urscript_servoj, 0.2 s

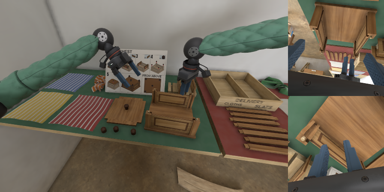R joints -43 127 44 124 109 -71 21, 628 -283 152, 0 0 -100, -59 81 0, 28. L joints 80 34 -64 108 115 -83 -44, 660 -25 224, -31 -55 -78, 88 -48 0, 110. Torso joints 530. Camera 149 -13 503, 79 -10 -60, -13 -99 0
servoj([-0.7580, 2.2083, 0.7731, 2.1624, 1.8996, -1.2472, 0.3625]) # right
rq_move(189) # right
servoj([1.3921, 0.6014, -1.1238, 1.8913, 2.0125, -1.4557, -0.7616]) # left
rq_move(0) # left
set_torso([0.530])

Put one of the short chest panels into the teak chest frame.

servoj([-0.7794, 2.2352, 0.7664, 2.0829, 1.9091, -1.2455, 0.4480]) # right
